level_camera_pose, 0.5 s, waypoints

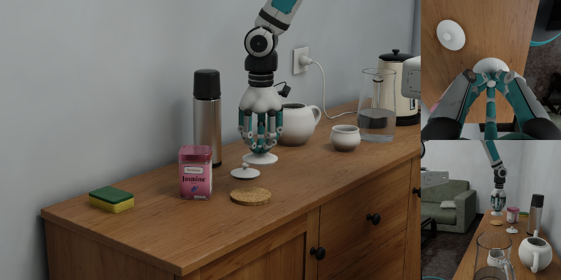R 115 495 1607, 0 100 0, -12 0 -99, 14, tips 0 -15 146, 14 -5 147, 9 13 147, -9 12 147, -14 -4 147. Camera 621, 0 29 96, 100 1 0
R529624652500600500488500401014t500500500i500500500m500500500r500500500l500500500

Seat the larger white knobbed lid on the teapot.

R542612697500600500488500401000t500510495i484506490m491487491r510487491l517505490
